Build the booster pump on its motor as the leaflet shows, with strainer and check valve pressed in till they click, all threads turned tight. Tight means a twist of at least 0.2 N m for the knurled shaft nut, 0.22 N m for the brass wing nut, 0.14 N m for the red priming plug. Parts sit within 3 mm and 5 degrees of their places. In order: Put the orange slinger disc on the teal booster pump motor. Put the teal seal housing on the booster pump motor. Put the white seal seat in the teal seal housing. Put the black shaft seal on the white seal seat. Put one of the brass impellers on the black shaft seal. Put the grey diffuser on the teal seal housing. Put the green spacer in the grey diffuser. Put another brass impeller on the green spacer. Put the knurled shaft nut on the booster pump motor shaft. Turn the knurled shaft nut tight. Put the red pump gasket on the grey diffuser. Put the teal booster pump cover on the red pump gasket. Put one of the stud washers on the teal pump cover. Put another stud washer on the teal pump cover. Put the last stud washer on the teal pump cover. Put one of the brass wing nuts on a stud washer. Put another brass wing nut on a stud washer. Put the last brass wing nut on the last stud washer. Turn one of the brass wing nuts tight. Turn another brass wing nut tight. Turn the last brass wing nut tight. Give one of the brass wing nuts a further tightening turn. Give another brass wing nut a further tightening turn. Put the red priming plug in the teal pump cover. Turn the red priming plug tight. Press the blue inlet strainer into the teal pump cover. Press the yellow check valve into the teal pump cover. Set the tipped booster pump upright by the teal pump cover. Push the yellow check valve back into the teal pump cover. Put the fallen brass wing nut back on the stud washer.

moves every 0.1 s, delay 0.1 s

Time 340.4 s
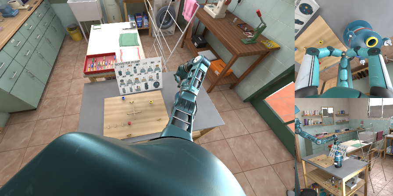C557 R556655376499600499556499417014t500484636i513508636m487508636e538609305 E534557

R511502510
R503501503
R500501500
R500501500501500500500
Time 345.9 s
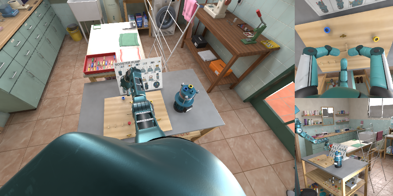C557 R462681377500600500588500452024t500480636i517510636m483510636e491618304 E534557

R501499500
hold
R500501500
R500506500e500506500
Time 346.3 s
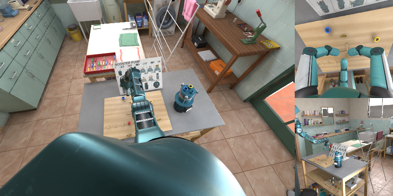C557 R462681377500600500588500452024t500480636i517510636m483510636e491618304 E534557

R500513500e500514500
R500520500e500520500
R500524500e500521500
R500526500e500520501
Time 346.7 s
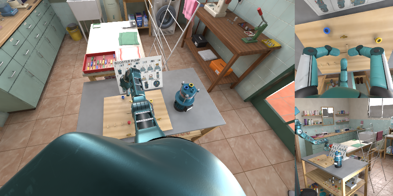C557 R462681377500600500588500452024t500480636i517510636m483510636e491618305 E534557

R500523500e500520500
R500521500e500521500
R500520500e501521500
R500520500e500521500
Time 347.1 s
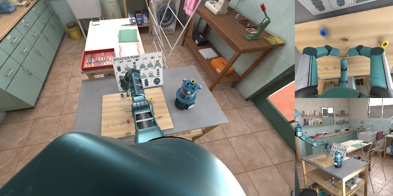C557 R462683377500600500588500452024t500480636i517510636m483510636e491618305 E534557

R500520500e500521500
R500521500e500521500
R500521500e501521500
R500520500e501521500
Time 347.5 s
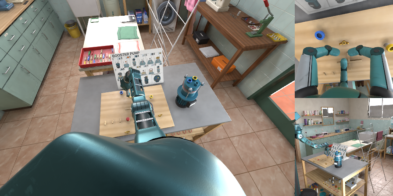C557 R461683377500600500588500452024t500480636i517510636m483510636e491618305 E534557

R501519500e501521500
R501519500e501521500
R500515500e500522500
R500508500e500514500
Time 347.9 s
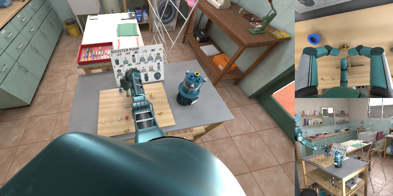C557 R462682377500600500588500452024t500480636i517510636m483510636e491618305 E534557

hold
hold
hold
hold
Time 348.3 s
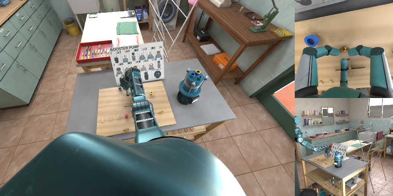C557 R462681377500600500588500452024t500480636i517510636m483510636e491618304 E534557

R500502500
R500510500500501500500t500494500i505503500m495503500
R500519500
R500520500
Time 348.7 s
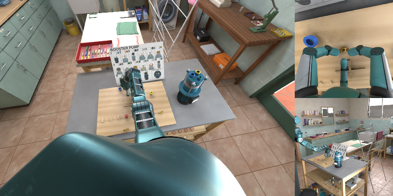C557 R462682377500600500588500452026t500479636i518510636m482510636e491618305 E534557

R500515500t500499500
R500508500
hold
hold
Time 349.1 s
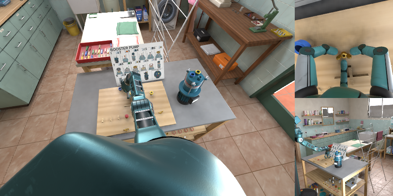C557 R462689377500600500587500452035t500474636i522513636m478513636e491616306 E534557

hold
R500501500t500506500i496498500m504498500
hold
R500501500i496498500m504498500
Rt500503500i496498500m504498500
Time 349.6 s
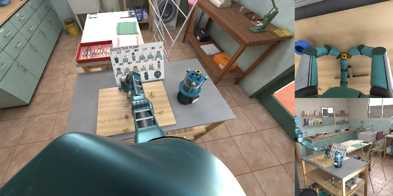C557 R462689377500600500588500452027t500479636i520511636m480511636e491616306 E534557

Rt500502500i496498500m504498500
Rt500503500i496498500m504498500
Rt500503500i496498500m504498500
Rt500504500i496498500m504498500
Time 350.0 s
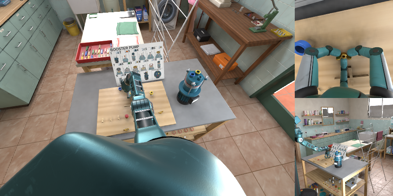C557 R462689377500600500588500452019t500482636i516509636m485509636e491616306 E534557

Ri496498500m504498500
Rt500499500i496498500m499500500
Ri496497500
Rt500500499i499499499m501499499
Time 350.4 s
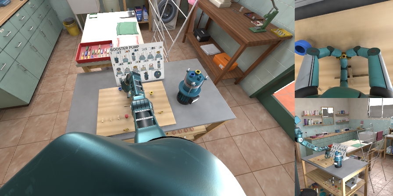C557 R462689378500600500587500452015t500484637i513507637m486508637e491616306 E534557

Rt500503499i497498498m505497498
Rt500505498i496498497m507496497
Ri496498497
hold
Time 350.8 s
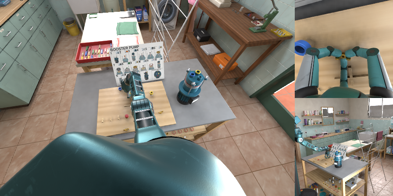C557 R462689377500600500588500452012t500485636i511506636m486508636e491616306 E534557

hold
hold
R500499500
R500494500e500494500
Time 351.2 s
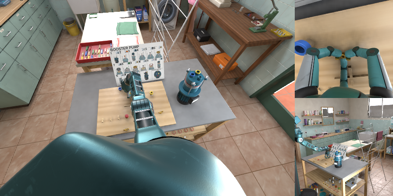C557 R462689377500600500588500452012t500485636i510506635m487508636e491616306 E534557

R500487500e500486500
R500480501e500480500
R500475500e501482499
R500475500e501483498
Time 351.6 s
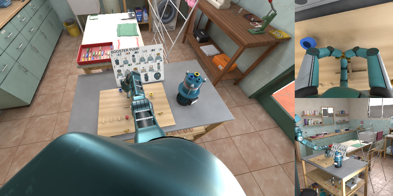C557 R462689377500600500587500452012t500485636i510506635m487508636e491617306 E534557

R500480499e501482499
R500482499e500480500
R500480500e500479500
R500479500e500480500
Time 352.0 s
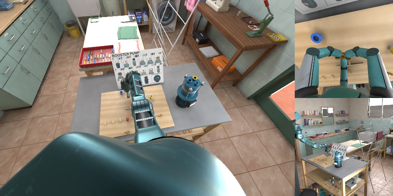C557 R462688377500600500588500452012t500485636i510506635m487508636e491618305 E534557

R500479500e501480500
R501480500e500480500
R501481500e500480500
R500481500i498499499m506497496e500480500
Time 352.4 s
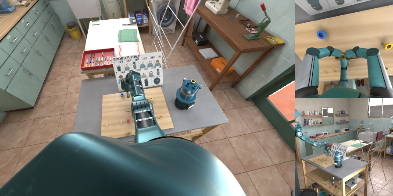C557 R462687377500600500588500452012t500485636i510506635m487508636e491618306 E534557

R500481500e500480500
R500480500e500480500
R500482500e500479500
R500487500e500479502
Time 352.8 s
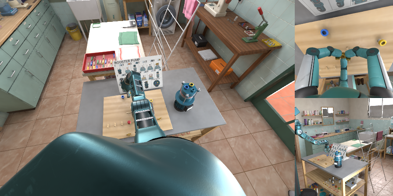C557 R462688377500600500588500452012t500485636i511506636m487508636e491618306 E534557

Re500487501
hold
hold
hold
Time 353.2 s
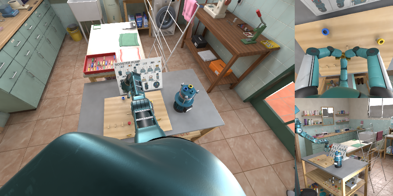C557 R462689377500600500588500452012t500485636i511506636m487508636e491616306 E534557

hold
R510495497500501500500
R522491494500503500500
R535487491500504500500
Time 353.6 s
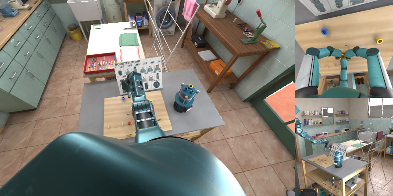C557 R465688377500600500587500451012t500485636i511506636m487508636e492618305 E534557

R543483489500504500500
R548481488500505500500
R549481488499505500500
R549482488499505500500
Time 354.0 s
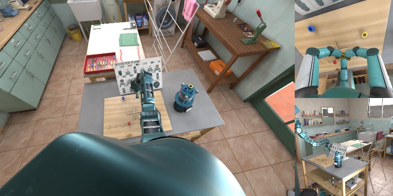C557 R482681372500600501583501445012t500485636i511506636m487508636e500627297 E534557

R549482488499506500500
R550482488499506500500
R550482489499506500500
R550482488499506499500
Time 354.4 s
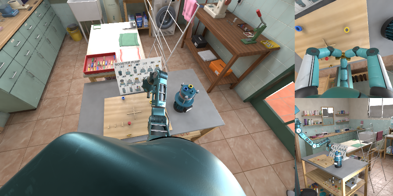C557 R504673367499600500578501438012t500485636i511506636m487508636e510631293 E534557

R549481488500507499500
R547478488500507500500
R546477488499506500500
R547477489499506499500
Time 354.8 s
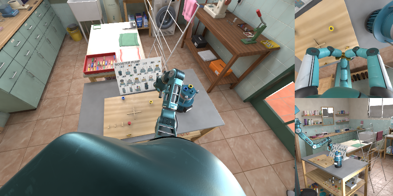C557 R524664362499600501572501431012t500485636i511506636m487508636e519631290 E534557

R548479489500507499500
R549482488500507500500
R550487488499507500500
R550493489499507500500
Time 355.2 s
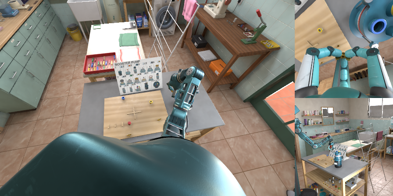C557 R542657358500600501566501425012t500485636i511506636m487508636e529628290 E534557

R547496491500507500500
R538498493500505500500
R527499495500504499500
R513500497
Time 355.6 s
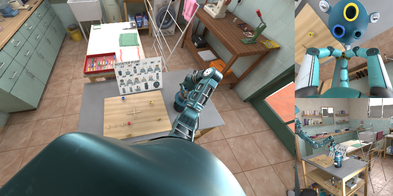C557 R563655354499600500558501419012t500485636i511506636m487508636e538624290 E534557

R504500499i498499499m507497495
hold
hold
R499507500
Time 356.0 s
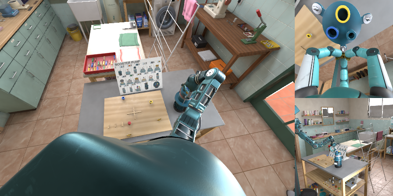C557 R565655353500600500557500418012t500485636i511506636m487508636e540624289 E534557

R499514500
R499514500
R500509500
R500505500
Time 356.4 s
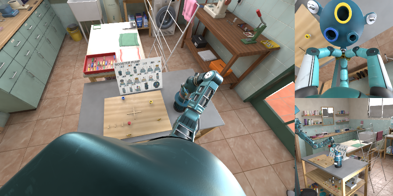C557 R565659353500600500557500418012t500485636i511506636m487508636e539625288 E534557

hold
R500500500
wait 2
R500502500
R500504500
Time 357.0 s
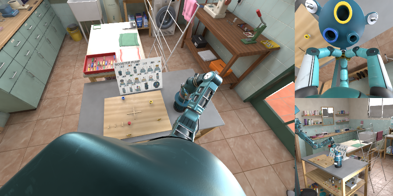C557 R565660353500600500557500418012t500485636i511506636m487508636e539626288 E534557

hold
R500501500
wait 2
Rt500502499i499500500m504498498
Rt500500501m501500500
Rt500499500i501500500m499500500
Rt500498500i502501500m498501500
Rt500497500i503502500
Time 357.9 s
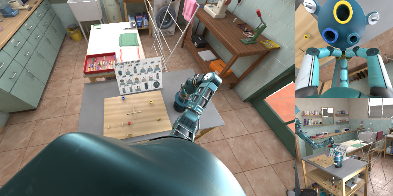C557 R565661353500600500557500418014t500484636i511506636m486508636e539626288 E534557

Rt500497500i503502500m498501500
Rt500490500i509505500m493504500
hold
Rt500494500i507504500m495503500
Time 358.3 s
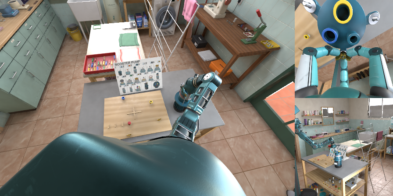C557 R565662353500600500557500418025t500478636i517510636m482511636e539626288 E534557

Rt500499500
hold
hold
R500494500
R500483500
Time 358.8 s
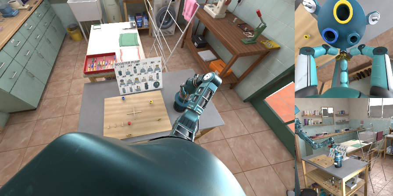C557 R565662353500600500557500418034t500474636i522513636m478513636e539626288 E534557

R490478501500498500500
R473481503500495500500
R458488503500494500500
R450494502499495500500
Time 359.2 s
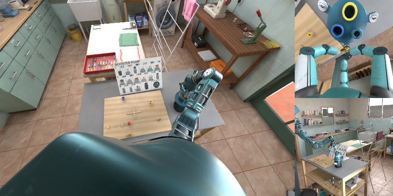C557 R560654354500600501560500420034t500474636i522513636m478513636e537625290 E534557

R452506499499494500500
R460523495500491501500
R469537490500487501500
R477544487500485500500
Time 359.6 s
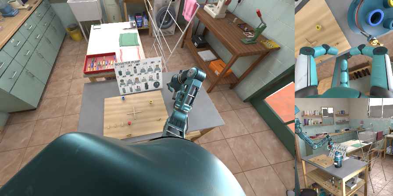C557 R541657353500600500567500426034t500474636i522513636m478513636e528631288 E534557

R482547486500484500500
R484548486500483501500
R485548486500482501500
R486548485500483500500
